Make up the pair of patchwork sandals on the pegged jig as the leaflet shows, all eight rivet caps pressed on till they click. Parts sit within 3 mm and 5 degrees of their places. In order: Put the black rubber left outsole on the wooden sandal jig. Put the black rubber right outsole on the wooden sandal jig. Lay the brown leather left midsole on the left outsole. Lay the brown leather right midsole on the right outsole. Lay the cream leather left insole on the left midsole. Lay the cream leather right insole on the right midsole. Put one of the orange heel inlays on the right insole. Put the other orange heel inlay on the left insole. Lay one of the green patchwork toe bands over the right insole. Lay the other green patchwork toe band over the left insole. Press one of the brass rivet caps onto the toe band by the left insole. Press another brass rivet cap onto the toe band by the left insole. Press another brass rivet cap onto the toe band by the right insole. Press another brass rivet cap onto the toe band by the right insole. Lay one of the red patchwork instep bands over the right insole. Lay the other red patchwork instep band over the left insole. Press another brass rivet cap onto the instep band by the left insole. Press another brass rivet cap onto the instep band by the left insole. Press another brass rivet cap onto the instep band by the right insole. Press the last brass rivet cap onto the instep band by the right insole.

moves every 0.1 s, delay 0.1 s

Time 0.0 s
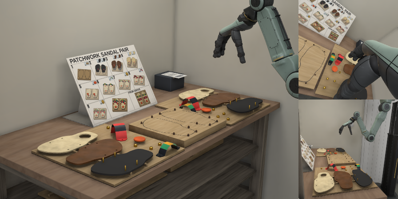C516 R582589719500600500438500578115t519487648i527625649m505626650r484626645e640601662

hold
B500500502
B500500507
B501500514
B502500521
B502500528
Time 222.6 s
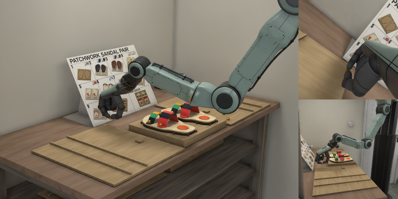C516 R465645694497600503423496564000t522541628i525567631m508552579r487549571e569609643

R547483502t501508497i501492496r500501497
R551487502t501509496i502491495m500502499
R552489502t501510496r500502499
R552489503t501511495i502489494m500501499
R552489502
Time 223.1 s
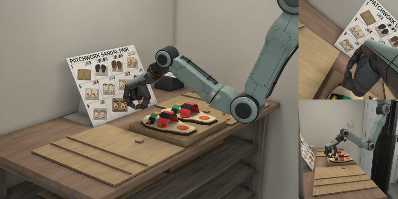C516 R491636694496600503423495564000t522542628i525567631m508554576r487551568e585616639

R552489502t501512494i502488493
R551490502
R550492502
R545501502
R536512502
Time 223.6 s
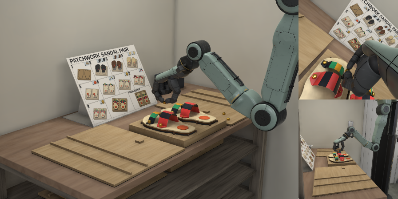C516 R519630695496600503423495564000t522542628i524567631m508554576r487552568e602621633

R522521501
R510526501
R503524500t501510495i502489494
R501518500t501507497i502493496r500500499
R501509500t500505498i501494497
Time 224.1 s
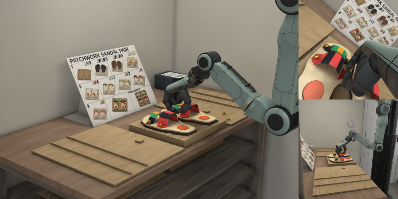C516 R528642695497600502423497564000t522542628i524567631m508554576r487552568e612622625

hold
hold
hold
hold
R499504500
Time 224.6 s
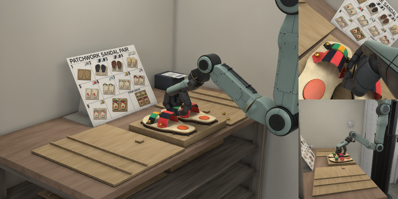C516 R528643695497600502423497564000t522542628i524567631m508554576r487552567e613622625

R499508500
R500509499
R500508499
R500509500
R500509500
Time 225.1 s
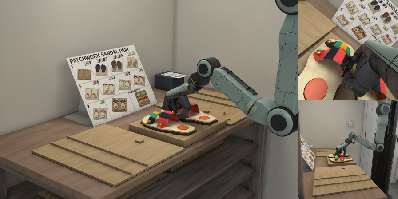C516 R528647695497600502423496564000t522541628i524567631m508554576r487552567e614622624

R500509500t501507498i501493496
Rt501508498i502491496
Rt501509498i502490495
Rt501510497i502489494
R500507499t501512496i502487493
R500505499t502512496
R500502500
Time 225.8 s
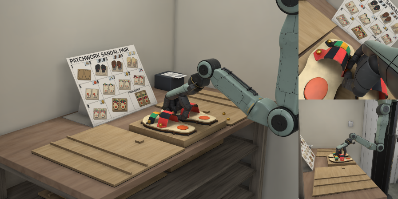C516 R528648695497600503423496564000t522542627i524567631m508554576r487552567e615622623

R500500500
R500498500t501509497i502490495
R500498500t501503499i501497498
R500498500t500499499i500500499
Ri500501499
Rt500499499i500502500
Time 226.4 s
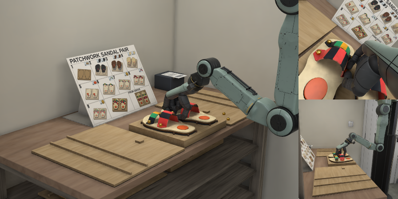C516 R528647695498600502423497564000t522541629i525567631m508554576r487552567e614622624

Rt500499499
Rt500496500i500504500
Rt500492500i499508500m500499504r500498504
Rt500493501i499508500m500499507r500497507
Rt500497501i499505500m500500507r500497509
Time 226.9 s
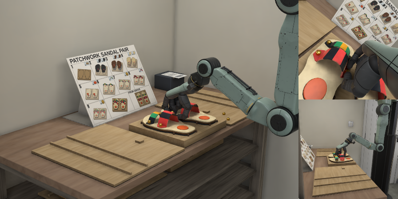C516 R528647695497600502423496564007t522537628i524572631m508554576r487552568e614622624

R500499500i499502499m500500507r500498507
R500493500t500502500m500500507r500499505
R500486500r500500503
R503477501r500500502
R508470504501500499500m499500501
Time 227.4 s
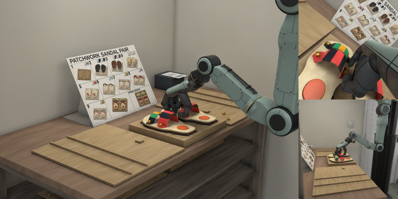C516 R528644695497600502423496564011t522535629i523577630m508553588r487548578e613622624

R519474510503500498500r500500501
R531483515504500497500m500500501
R539493518505500496500
R543500521507500495500
R545504522507500494500
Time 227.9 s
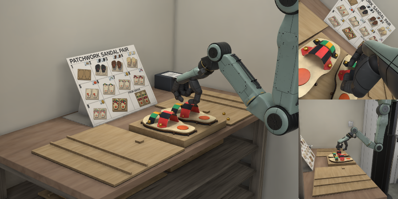C516 R541632701501600508423495564011t522535629i523577630m508553589r487548580e613622625

R545505522507500495500
R545506522507500495500
R545505522507500494500
R545505522507500494500
R543507521507500495500
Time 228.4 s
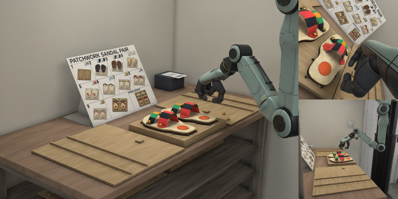C516 R567634713510597521422494562011t522535629i523577630m508553590r487548580e617622618

R537514518506501496500
R530522515505501496500
R519528509503500497500
R509529504502500498500
R503524501
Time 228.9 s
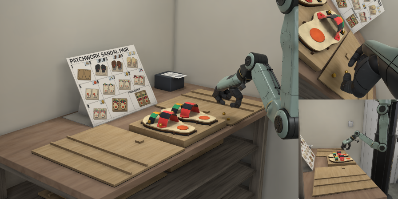C516 R585644722516594530422494562011t522535629i523577630m508553590r487548580e617621611

R500518500
R499510500
hold
hold
hold
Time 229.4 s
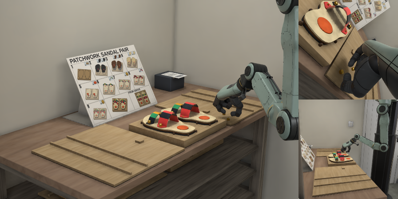C516 R586652723517594531422494562011t522535629i523577630m508553590r487548580e617621608

R501505499
R501510498500499500500
R501512499
R500511499
hold
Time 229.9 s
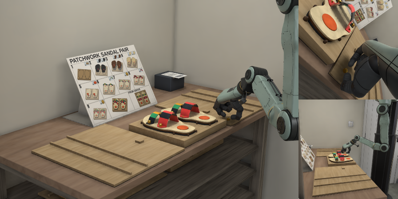C516 R586656722517594531421494561011t522535629i523577630m508553590r487548580e618621607

R500502500
hold
Rt500503500i500497500
Rt500505500i500495500
Rt500504500
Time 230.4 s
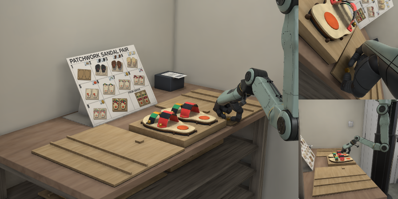C516 R586657722517594531421494561009t522536629i523576630m508553590r487548580e618620607

Ri500495500
Rt500501500i500495500
Rt500501500i501495500
Rt500502500i501495500
Rt500504500i500499500
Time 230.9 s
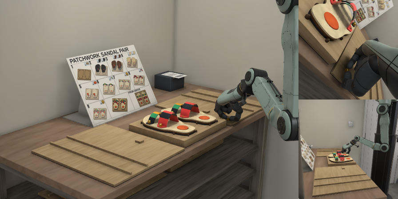C516 R586657722517594531421494561002t522540629i524569631m508553590r487548580e618620607

Rt500502499i500498499
Rt501506497i501494497m500500497r500501497
Rt502509495i502490494m500499496r500500496
hold
R500496500i501491496m500500496r500500497
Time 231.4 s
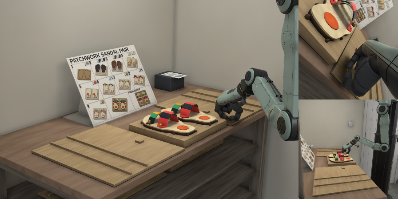C516 R586657722517594531421494561000t522542628i525567630m508552586r487549576e618620607

R500490500t501509496i502491496m500500496r500500497
R498481499m500500496r500500497
R494471498t501510495i502490494m500500496r500500497
R484468495t501511495i502489494m500500496r500501497
R472471491
